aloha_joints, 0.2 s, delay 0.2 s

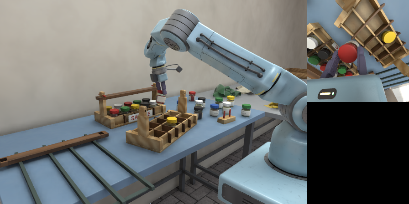R joints -36 58 -66 82 -113 -91 104, 620 -7 161, -14 -17 -98, -95 31 8, 44. Torso joints 519. Base. Camera -93 696 383, 72 -64 -26, -67 -75 0
[-0.624, 1.007, -1.147, 1.432, -1.969, -1.584, 1.808, 0.61, 0.519, 0.000, 0.000, 0.000]

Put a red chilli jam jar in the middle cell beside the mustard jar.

[-0.751, 1.050, -1.164, 1.453, -1.941, -1.760, 2.480, 0.48, 0.519, 0.000, 0.000, 0.000]
